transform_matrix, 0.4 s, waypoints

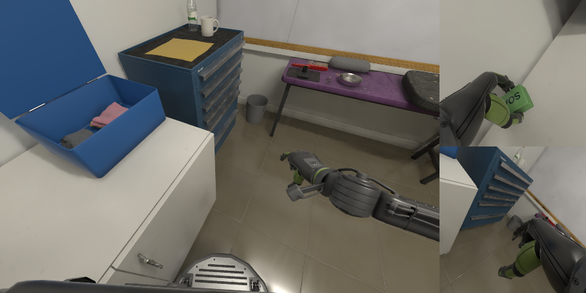R 400 -197 63, 28 8 -96, 94 16 29, 54, tips 15 -1 125, 15 94 125, 7 43 74, -10 41 66, -21 39 60. L 179 849 82, 9 8 -99, -75 -65 -12, 47, tips 16 -17 124, 24 -79 125, 6 -79 125, -10 -43 56, -22 -42 50. Base. Head 3 49. Camera 97 6 519, 66 3 -75, 5 -100 0
right matrix: -0.178 0.944 0.277 0.400 0.984 0.163 0.078 -0.197 0.029 0.286 -0.958 0.063; gripper: 0.054; thumb: 0.015 -0.001 0.125; index: 0.015 0.094 0.125; middle: 0.007 0.043 0.074; ring: -0.010 0.041 0.066; little: -0.021 0.039 0.060
left matrix: 0.654 -0.751 0.092 0.179 -0.756 -0.649 0.084 0.849 -0.003 -0.125 -0.992 0.082; gripper: 0.047; thumb: 0.016 -0.017 0.124; index: 0.024 -0.079 0.125; middle: 0.006 -0.079 0.125; ring: -0.010 -0.043 0.056; little: -0.022 -0.042 0.050
base: 0.000 0.000 0.000
head: 0.049 0.850

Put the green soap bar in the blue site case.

right matrix: -0.178 0.945 0.275 0.400 0.984 0.163 0.079 -0.197 0.030 0.285 -0.958 0.063; index: 0.015 0.093 0.125; little: -0.020 0.039 0.059
left matrix: 0.628 -0.772 0.096 0.258 -0.778 -0.623 0.083 0.736 -0.004 -0.126 -0.992 0.171; gripper: 0.032; thumb: 0.017 -0.037 0.120; index: 0.023 -0.068 0.123; middle: 0.006 -0.070 0.123; ring: -0.010 -0.044 0.056; little: -0.022 -0.041 0.051
head: 0.048 0.850
